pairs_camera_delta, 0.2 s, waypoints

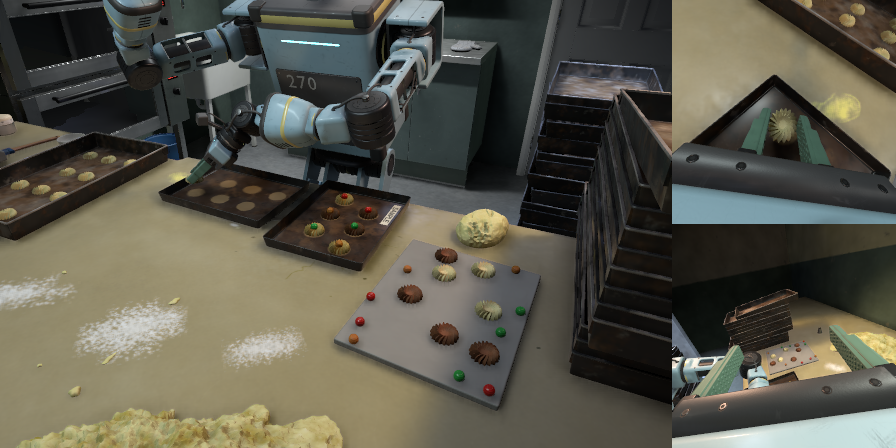R -282 -484 883, 74 40 -54, -67 33 -67, 110. L -357 -124 1169, -73 61 29, -8 -50 86, 34. Base. Camera 546, -1 -86 -51

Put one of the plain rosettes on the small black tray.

R: position x=+0 y=+0 z=+0 | L: position x=-6 y=+10 z=+12 rotation rx=+0.0 ry=-0.3 rz=+0.4 grip=-2
